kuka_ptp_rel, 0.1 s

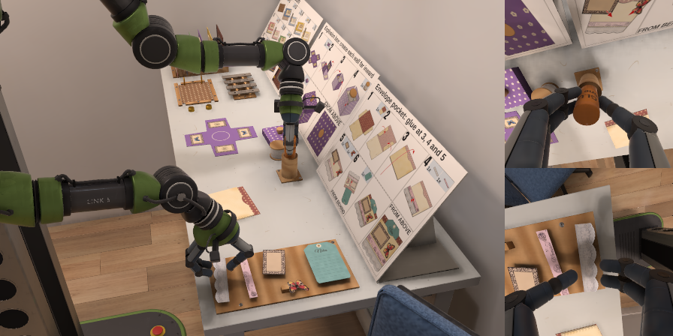R joints -10 -28 107 -16 -41 -155, 332 -194 824, 0 1 -100, -99 10 0, 28, tips 0 -23 129, 12 22 131, -12 22 131. L joints 0 24 61 38 -97 72, 583 154 880, 0 0 -100, -31 -95 0, 21, tips 0 20 145, 12 -19 147, -12 -18 147. Torso joints 761. Base. Camera 258 -944 1609, 16 80 -57, 98 -21 -3

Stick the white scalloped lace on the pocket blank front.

R: GRIP(28.4)
L: GRIP(6.2)
